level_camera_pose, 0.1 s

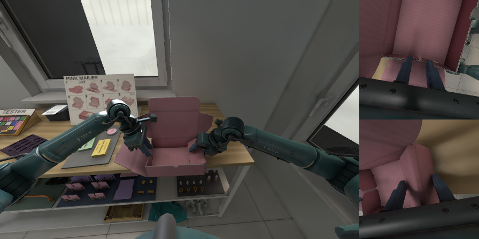R 80 418 353, -40 86 31, 91 41 6, 54. L -129 393 337, 32 95 4, 6 2 -100, 28. Base. Camera 1204, 0 57 82, 100 0 0
R520604338460586531591541506054 L468598334532595504506502400028 B500500500

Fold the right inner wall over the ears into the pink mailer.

R519608338478594527598521506044 L468601334531595502506500400028
